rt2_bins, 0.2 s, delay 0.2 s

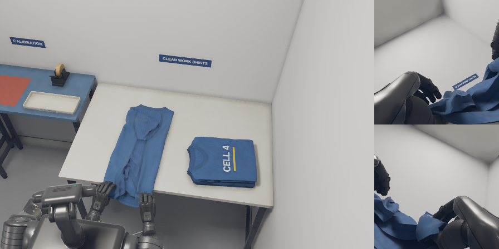R 455 -88 807, 93 27 -24, 23 6 97, 0, tips 18 43 122, 23 59 126, 4 57 125, -13 52 122, -28 54 109. L 476 73 809, 94 -26 -20, -19 5 -98, 27, tips 15 -26 124, 21 -67 125, 4 -68 125, -13 -68 122, -28 -70 109. Base. Camera -436 -375 2444, 65 6 -76, 14 -99 4

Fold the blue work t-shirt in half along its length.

0 128 128 128 128 128 128 255 128 128 128 128 128 128 128 128 128 128 128 128 128 128 128 127 128 128 128 129 128 211 128 127 128 128 129 128 128 130 128 128 128 128 128 128 128 128 128 128
